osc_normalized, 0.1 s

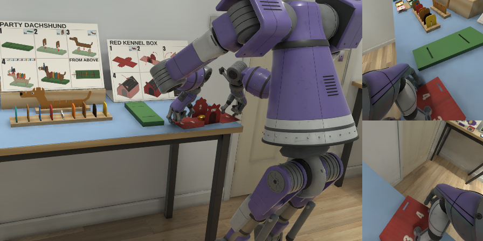R 462 -163 14, 16 34 -93, 8 -94 -33, 39, tips 15 9 116, 15 84 117, 6 43 74, -10 40 66. L 458 89 21, 17 -34 -92, -4 -94 34, 40, tips 15 -9 115, 15 -84 116, 6 -44 74, -10 -41 66. Base. Camera -802 951 578, 78 -53 -34, -53 -84 9

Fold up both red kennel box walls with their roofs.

[0.000, 0.010, 0.001, 0.000, 0.000, 0.000, 0.17, 0.000, 0.000, 0.000, 0.000, 0.000, 0.000, 0.000, 0.000, 0.000, 0.000, 0.000, 0.000, 0.002, -0.012, 0.001, 0.000, 0.000, 0.000, 0.17, 0.000, 0.000, 0.000, 0.000, 0.000, 0.000, 0.000, 0.000, 0.000, 0.000, 0.000, 0.000, 0.000, 0.000, 0.000]
